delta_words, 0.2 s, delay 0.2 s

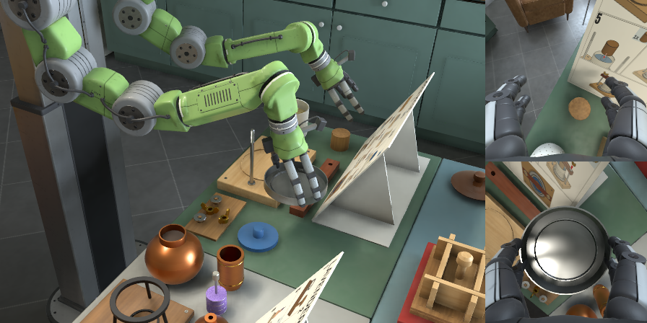R 125 727 997, 23 97 7, 31 0 -95, 126, tips 19 -75 145, 18 72 146, -18 73 146, -18 -75 145. L 321 744 1400, 64 77 -4, -6 0 -100, 122, tips 18 69 147, 18 -69 147, -18 -69 147, -18 69 147. Base. Camera 1676, 0 56 83, 100 -1 0

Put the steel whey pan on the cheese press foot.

R right 16 up 20 away 74 tipaway 1 ccw 2 close 10t499534505i500442502m500443503r500560504 L right 0 close 1t500500501i500500500m500500500r500500500 B500500500
